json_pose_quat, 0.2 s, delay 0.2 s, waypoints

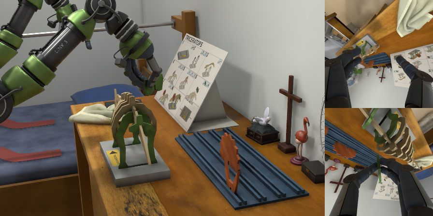R 667 -130 261, 26 28 -92, -73 68 1, 0, tips 0 -9 145, 12 8 146, -12 8 146. L 541 293 298, 22 -46 -86, 68 70 -20, 80, tips 0 49 145, 12 -48 147, -12 -48 147. Base. Camera 391 -1303 593, 25 91 -32, 96 -27 -4
{"right": {"position": [0.667, -0.130, 0.261], "rotation": [0.178, -0.389, 0.900, 0.080], "gripper": 0.000, "thumb": [0.000, -0.009, 0.145], "index": [0.012, 0.008, 0.146], "middle": [-0.012, 0.008, 0.146]}, "left": {"position": [0.541, 0.293, 0.298], "rotation": [0.192, 0.339, 0.903, -0.182], "gripper": 0.080, "thumb": [0.000, 0.049, 0.145], "index": [0.012, -0.048, 0.147], "middle": [-0.012, -0.048, 0.147]}, "base": [0.000, 0.000, 0.000]}

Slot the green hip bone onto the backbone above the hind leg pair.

{"right": {"position": [0.634, -0.150, 0.282], "rotation": [0.208, -0.208, 0.954, 0.049], "thumb": [0.000, 0.014, 0.132], "index": [0.012, -0.010, 0.136], "middle": [-0.012, -0.012, 0.136]}, "left": {"position": [0.536, 0.297, 0.299], "rotation": [0.194, 0.346, 0.900, -0.183]}}
